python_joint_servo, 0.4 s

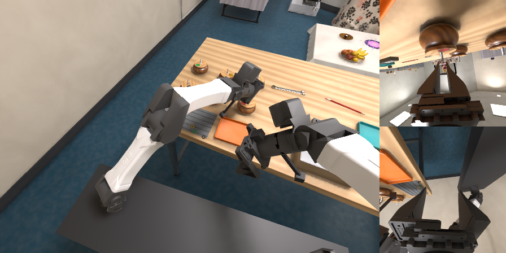R joints 33 -5 113 49 57 -34, 276 -71 981, -2 64 -77, -96 20 19, 75. L joints 34 52 58 13 93 -2, 615 -59 931, 73 -43 -53, 54 84 6, 16. Camera 22 22 1495, 54 18 -83, 31 -95 0
right.servo_j([0.583, -0.093, 1.968, 0.854, 0.994, -0.590])
right.gripper.move(0.075)
left.servo_j([0.590, 0.904, 1.004, 0.227, 1.621, -0.043])
left.gripper.move(0.016)

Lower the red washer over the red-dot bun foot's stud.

left.servo_j([0.590, 0.917, 1.000, 0.212, 1.621, -0.045])
left.gripper.move(0.015)
